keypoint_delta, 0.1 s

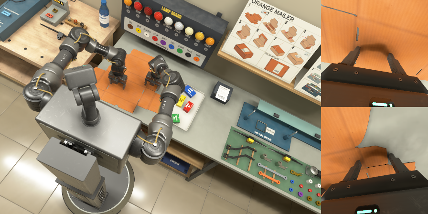R 190 1355 860, -4 100 2, 93 4 -36, 81. L -41 1354 845, 0 100 0, 93 0 -36, 80. Base. Camera 1369, 16 88 46, 98 -18 0

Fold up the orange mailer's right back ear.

R493501503501498500492501503 L501507500503500497495500500 B500500500
